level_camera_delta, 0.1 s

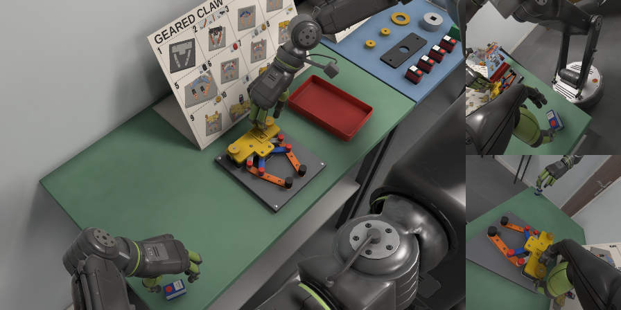R 89 851 694, 1 100 0, -74 1 -67, 32, tips 15 23 124, 23 70 125, 6 70 125, -10 41 66, -21 39 60. L -110 853 299, 1 100 -1, -91 0 -41, 50, tips 15 -14 124, 24 -79 125, 6 -79 125, -10 -40 66, -21 -39 60. Base. Camera 915, 0 82 57, 100 0 0

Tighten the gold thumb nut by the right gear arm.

R499500499499461501500t500499500i500501500m500500500r500500500l500500500 L499500500500500500501t500500500i500500500m500500500r500500500l500500500 B500500500
